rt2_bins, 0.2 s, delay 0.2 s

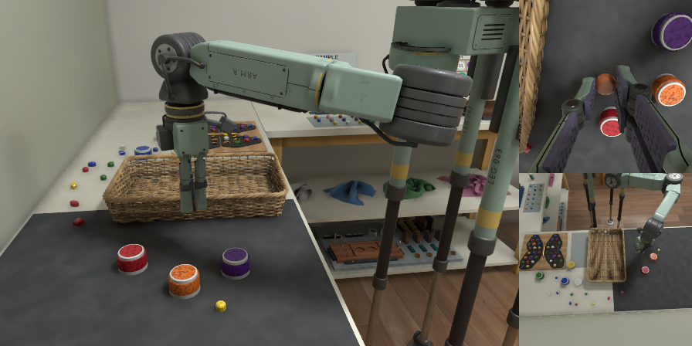R 721 -1 109, 0 1 -100, 1 100 1, 20. Base. Camera 868 635 437, -37 -84 -40, -92 40 0

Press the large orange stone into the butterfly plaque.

0 109 94 129 127 128 123 254 128 128 128
